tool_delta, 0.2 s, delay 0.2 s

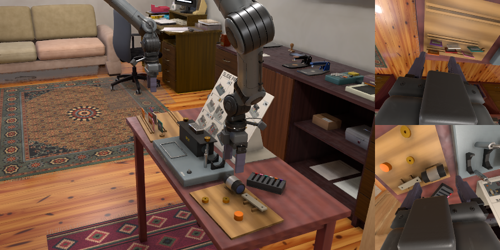R 160 610 1126, 0 100 0, -28 0 96, 88. L -168 547 1760, 0 100 0, 29 0 -96, 59. Base. Camera 718, 0 39 92, 100 -1 0

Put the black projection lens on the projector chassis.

R499488525500500482500 L500500500 B500500500
